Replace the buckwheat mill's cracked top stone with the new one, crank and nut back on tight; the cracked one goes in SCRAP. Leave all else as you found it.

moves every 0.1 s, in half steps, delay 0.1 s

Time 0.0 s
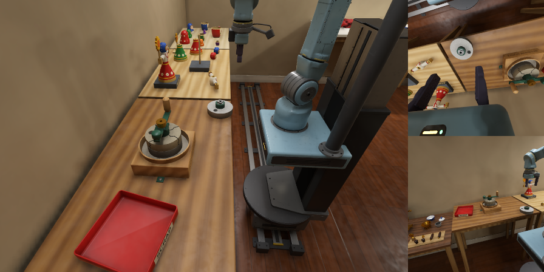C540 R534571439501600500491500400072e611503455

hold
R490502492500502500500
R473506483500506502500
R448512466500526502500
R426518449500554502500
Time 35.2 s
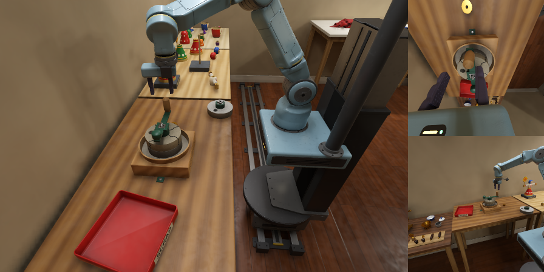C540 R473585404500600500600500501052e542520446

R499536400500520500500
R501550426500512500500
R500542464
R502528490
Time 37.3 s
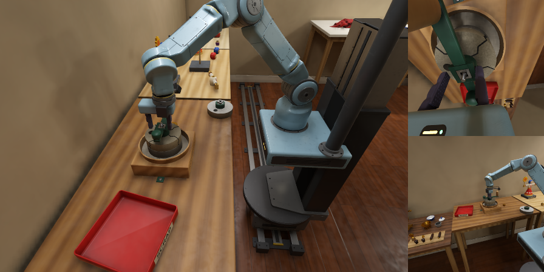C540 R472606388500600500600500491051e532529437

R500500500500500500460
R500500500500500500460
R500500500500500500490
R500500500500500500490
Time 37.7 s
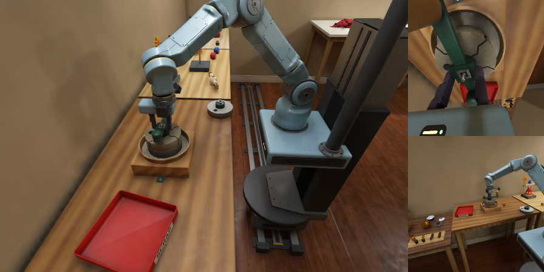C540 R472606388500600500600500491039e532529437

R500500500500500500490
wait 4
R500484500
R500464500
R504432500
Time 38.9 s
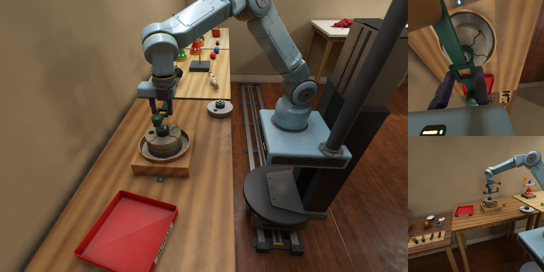C540 R478593388500600500600500491039e541522439

R594574506
R592590508
R588592508
R586594506
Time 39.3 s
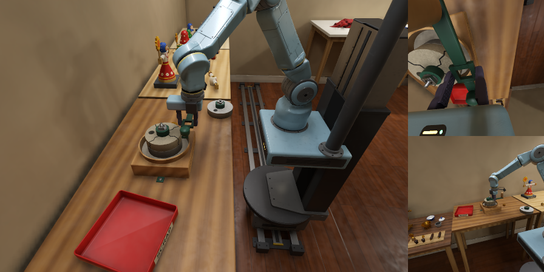C540 R498609390500600500600500491039e547517440

R582596506
R568596505
R556592505
R534570502498500500500
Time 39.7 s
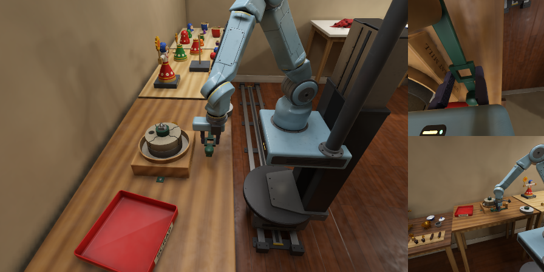C540 R514631391500600500600500490039e545520435

R514546499
R500524500
R498510500
R500504500
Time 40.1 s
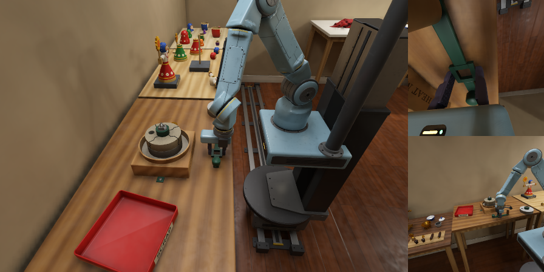C540 R517640391500600500600500490039e542522432

hold
hold
R500498500
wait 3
R500500500500500500510
hold
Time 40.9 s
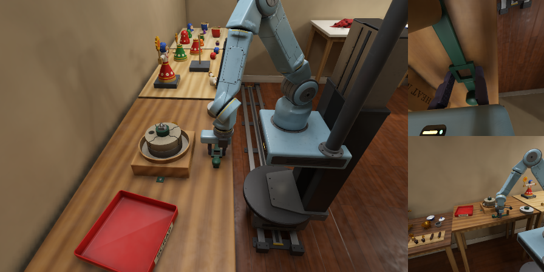C540 R518640391500600500600500490039e542522432

hold
hold
R500498500
R504494500
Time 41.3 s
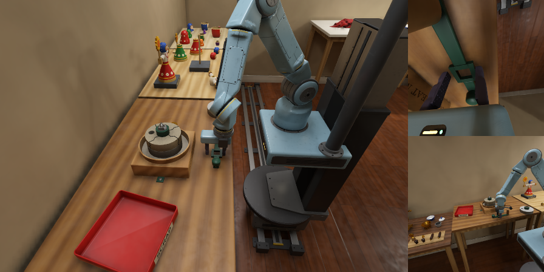C540 R518640391500600500600500490050e542522432

R504480500
R502454500
R494428500
R482406499
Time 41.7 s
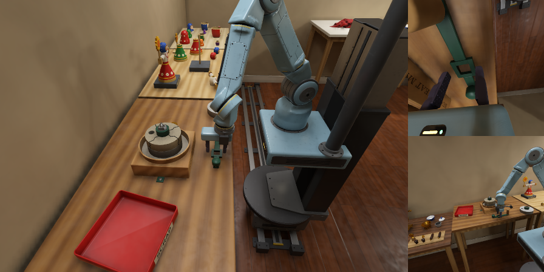C540 R518633391500600500600500490050e547518436

R466396498502500500507
R448398496
R430410495
R412424494
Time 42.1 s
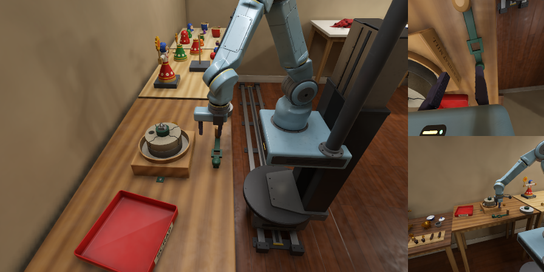C540 R509611390500600500600500490057e553514441

R400440493
R393454491
R393466491
R402482493
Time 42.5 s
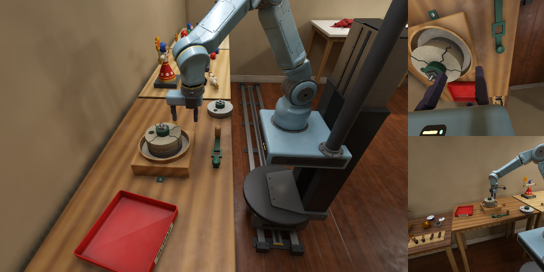C540 R487598389500600500600500491057e543520440

R422500496
R456512496
R482514499
R496510500
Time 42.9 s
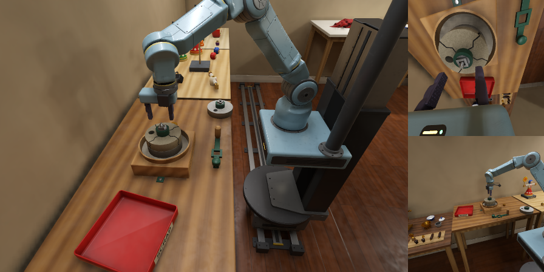C540 R474598388501600500600499491057e535526438

R498506500
hold
hold
hold
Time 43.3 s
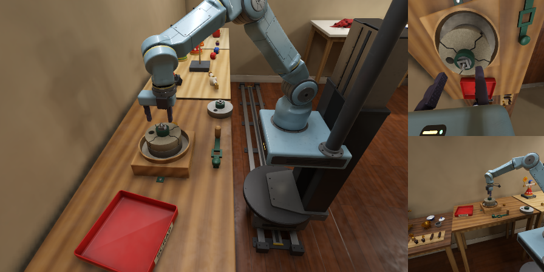C540 R473599388500600500600500491057e535527438

R500514498
R500530498
R500548498
R498554500
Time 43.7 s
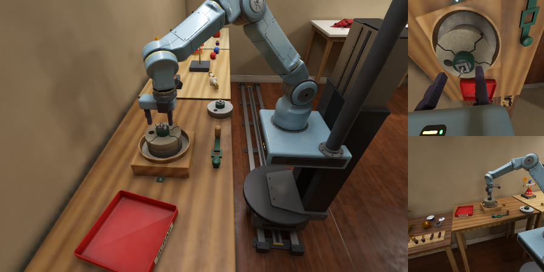C540 R473605388500600500600500490057e533528437

R496540500
R494520500
R496508500
hold
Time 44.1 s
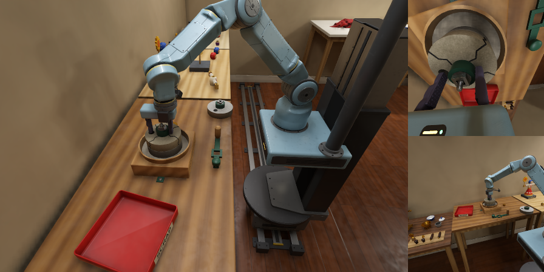C540 R472611388500600500600500490057e530530437

R500500500500500500460
R500500500500500500460
R500500500500500500460
R500498500500500500460
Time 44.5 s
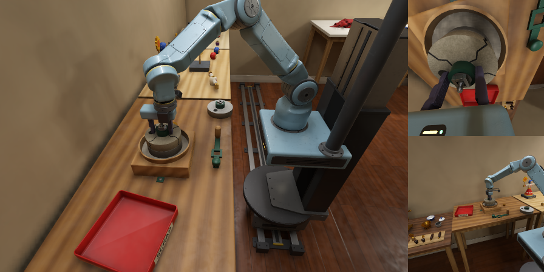C540 R472611388500600500600500491044e530530437

R500498500500500500490
R500498500500500500490
R500498500500500500490
hold
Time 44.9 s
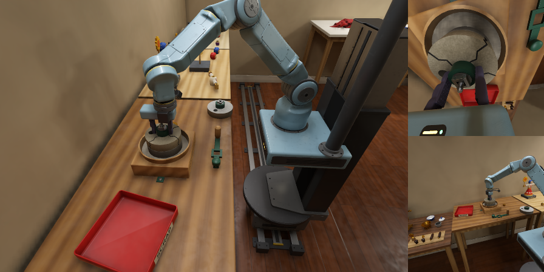C540 R472611388501600500600499491044e530531437

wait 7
R500494500
R500482500e500484504
R500466500500500502500e500468504
R500450500e504454502
R500436500e508450502
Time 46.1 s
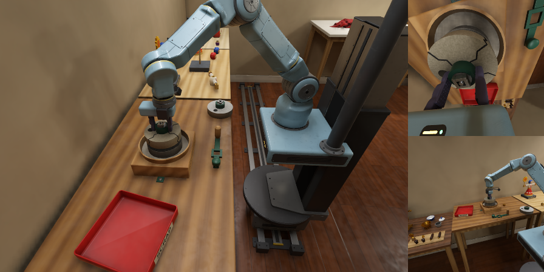C540 R472606388501600500600499491044e530525437

R500436500e508450500
R500446502e506454500
R500456500500500502500e502458500
R500454500e502458500
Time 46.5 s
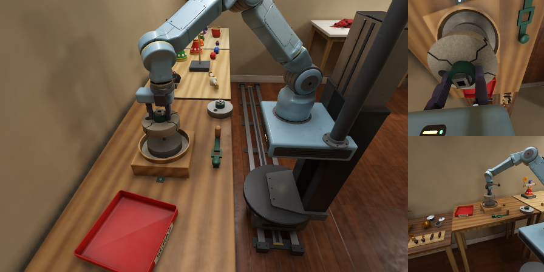C540 R472594388500600500600500490044e531516438

R502454500e504458500
R500456500e502460500
R500458502e502460500
R500462502e502460500
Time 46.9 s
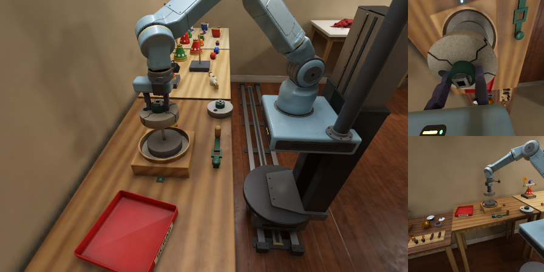C540 R472586388500600500600500490044e531507438

R502472500e498464498
hold
R500492500
hold
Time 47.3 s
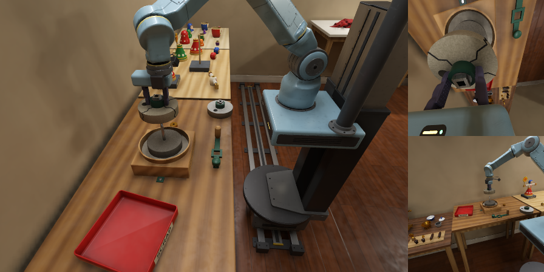C540 R472584388500600500600500491044e530503437

hold
hold
B500502500
B500512500
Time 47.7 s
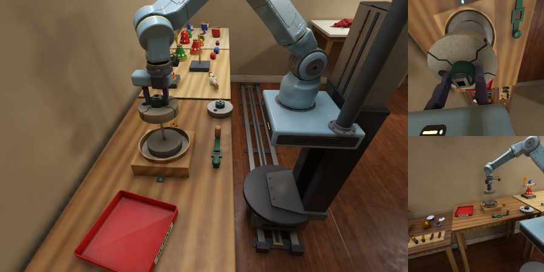C540 R472583388500600500600500490044e530503437

B500526500
B500537500
B500539500
B500529500
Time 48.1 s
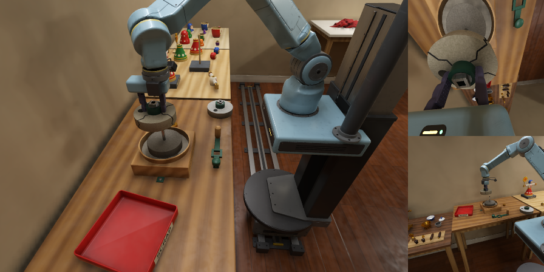C540 R471583373500600500600500491044e529503424

hold
hold
hold
hold
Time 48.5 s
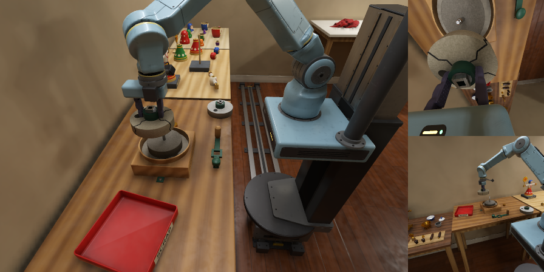C540 R471583371500600500600500490044e529503421

hold
hold
hold
hold
R499502488
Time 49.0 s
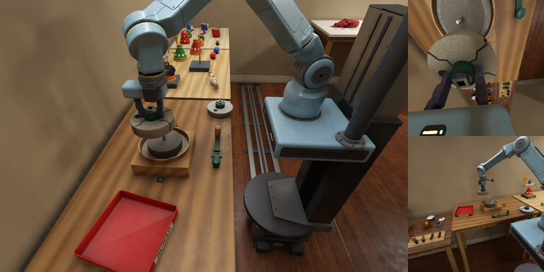C540 R471583371500600500600500490044e529503421

R497512472500498502500
R493528446500492502500
R491540426500488502500
R488548412500482502500
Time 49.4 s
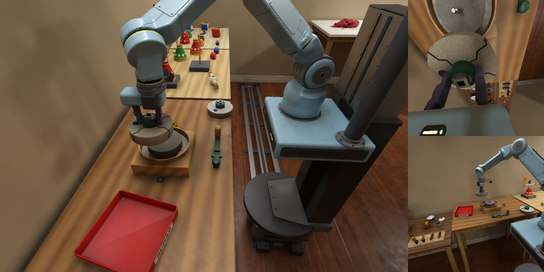C540 R470588363500600500600500494044e524509414

R488552408500480502500
R488552408500478502500
R488552406500478502500
R488550408500478502500
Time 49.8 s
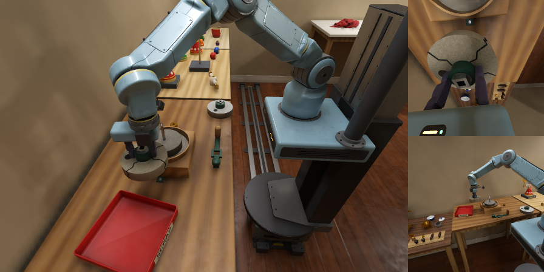C540 R467601343500600500600500509044e518525398

R490550410500478502500
R488552416500482502500
R491552428500488502500
R494538454
